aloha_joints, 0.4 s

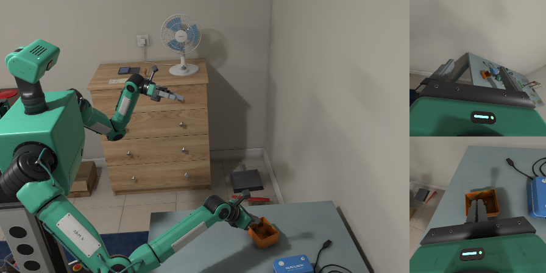R joints 42 27 -39 83 -143 52 9, 795 -182 100, 71 31 -63, 40 -92 -1, 3. L joints 18 40 12 140 53 -71 -141, 531 293 398, 89 -39 -22, -27 -86 43, 110. Torso joints 660. Camera 578 -1171 1068, 4 86 -51, 100 -7 -4
[0.307, 0.703, 0.204, 2.449, 0.923, -1.241, -2.460, 1.00, 0.734, 0.469, -0.680, 1.440, -2.489, 0.913, 0.160, 0.03, 0.660]

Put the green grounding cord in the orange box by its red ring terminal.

[0.308, 0.703, 0.203, 2.450, 0.922, -1.242, -2.458, 1.00, 0.792, 0.389, -0.710, 1.233, -2.456, 0.843, 0.076, 0.00, 0.660]
